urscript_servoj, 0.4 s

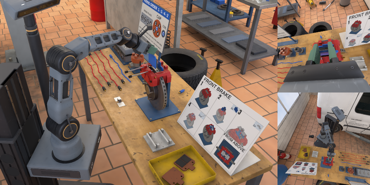R joints -52 4 94 -39 33 -132, 442 391 391, 74 40 -54, 48 -88 0, 26. Torso joints 404. Base. Camera 477 -884 1034, -7 81 -58, 100 8 -1
servoj([-0.9147, 0.0730, 1.6491, -0.6852, 0.5687, -2.3054])
rq_move(186)
set_torso([0.404])
set_base([0.000, 0.000, 0.0000])

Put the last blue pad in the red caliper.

servoj([-0.9213, 0.0818, 1.6664, -0.7067, 0.5505, -2.2764])
rq_move(255)
set_base([0.000, 0.000, -0.0003])
